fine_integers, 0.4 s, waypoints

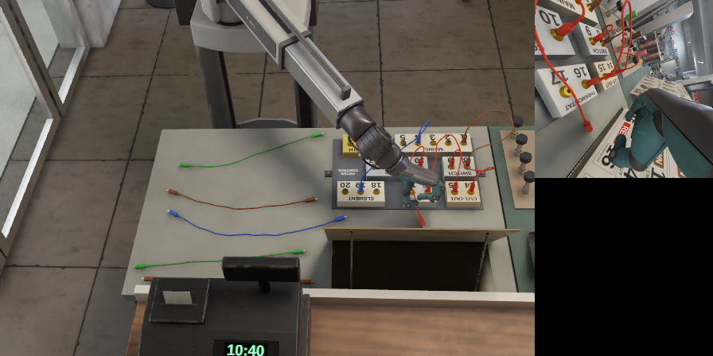R 639 571 85, 45 15 -88, -28 96 2, 12, tips 17 26 104, 17 70 105, 6 36 86, -8 32 78, -19 33 71. Base. Camera 1724 432 1484, -63 -15 -76, -13 99 -9
63852,57106,8530,-3668,26241,1277,1219,1706,2556,10357,1745,6980,10535,587,3569,8625,-844,3158,7826,-1850,3255,7055,0,0,0

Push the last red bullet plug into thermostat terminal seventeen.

63966,57172,5295,-4747,25754,753,1207,1701,2549,10357,1739,6961,10525,577,3567,8662,-858,3113,7876,-1801,3274,7062,12,-15,0
